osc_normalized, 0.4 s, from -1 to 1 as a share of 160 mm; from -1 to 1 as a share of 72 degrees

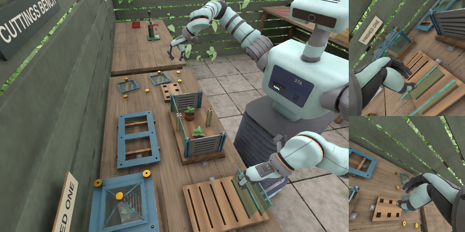R 476 -381 292, 0 0 -100, 71 -70 0, 29, tips 13 19 104, 20 60 105, 6 60 105. L 535 234 142, 0 0 -100, -97 26 0, 20, tips 13 -23 104, 20 -56 105, 5 -55 105. Base. Camera 860 359 690, -32 -65 -69, -89 45 -1

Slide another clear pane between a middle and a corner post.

[0.000, 0.000, 0.000, 0.000, 0.000, 0.000, 0.29, 0.000, 0.000, 0.000, 0.000, 0.000, 0.000, 0.000, 0.000, 0.000, -0.029, 0.009, -0.170, 0.000, -0.006, -0.012, 0.61, -0.001, -0.020, 0.000, 0.000, 0.007, 0.000, 0.000, 0.007, 0.000, 0.000, 0.000, 0.000]
